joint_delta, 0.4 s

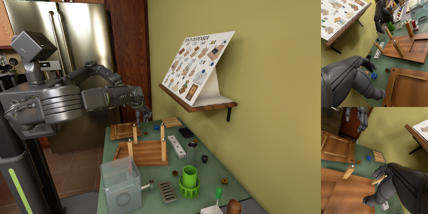R joints 119 50 -119 107 105 -46 3, 520 -149 185, -5 -3 -100, 66 75 -6, 56, tips 13 5 105, 20 74 105, 5 73 105, -9 34 55, -18 33 49. L joints 120 54 -118 123 83 -42 33, 478 117 187, 3 -5 -100, -75 66 -5, 56, tips 13 -5 104, 20 -74 105, 5 -74 105, -8 -34 55, -17 -33 50. Torso joints 661. Base. Camera 407 -877 549, 26 90 -36, 96 -29 -2

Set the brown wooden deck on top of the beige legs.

R474278435428343541915501t500500500i500500500m500500500r500500500l500500500 L394611504494682591063501t500500500i500500500m500500500r500500500l500500500 B500500500
